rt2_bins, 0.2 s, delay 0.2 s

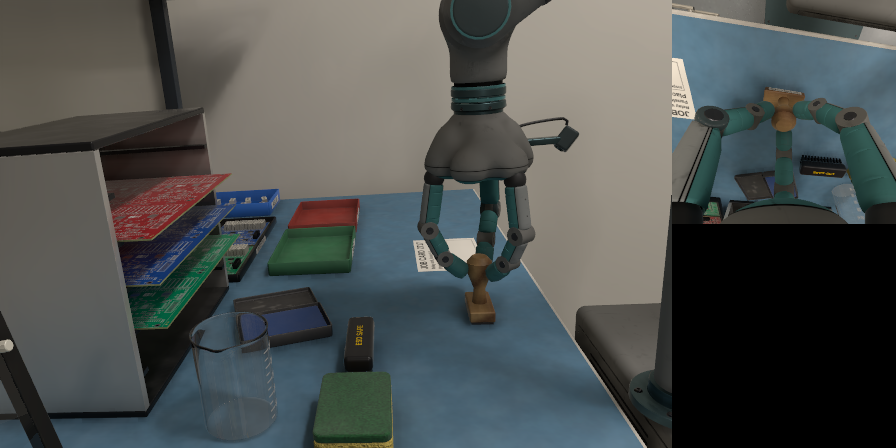R 135 336 971, 0 0 -100, -93 38 0, 27, tips 0 -24 178, 20 11 179, -20 11 178. Camera -514 440 1223, 95 10 -29, 8 -99 -8

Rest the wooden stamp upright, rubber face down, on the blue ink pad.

0 128 128 134 128 128 128 240 128 128 128 129 129 128 127 129 128
